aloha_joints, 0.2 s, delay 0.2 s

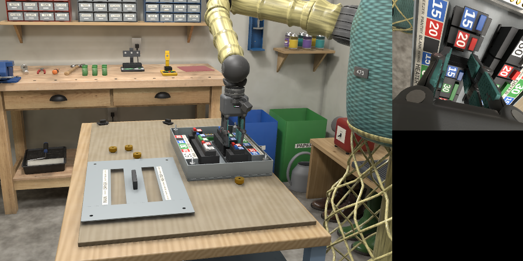R joints 107 49 53 132 -97 -65 -3, 528 -174 82, 0 1 -100, 99 -11 0, 33. Torso joints 747. Base. Camera 1054 1020 528, -30 -90 -31, -95 31 2
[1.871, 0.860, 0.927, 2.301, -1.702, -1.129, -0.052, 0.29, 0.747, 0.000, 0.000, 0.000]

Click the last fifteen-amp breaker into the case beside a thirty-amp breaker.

[1.861, 0.855, 0.919, 2.294, -1.710, -1.121, -0.052, 0.21, 0.747, 0.000, 0.000, 0.000]
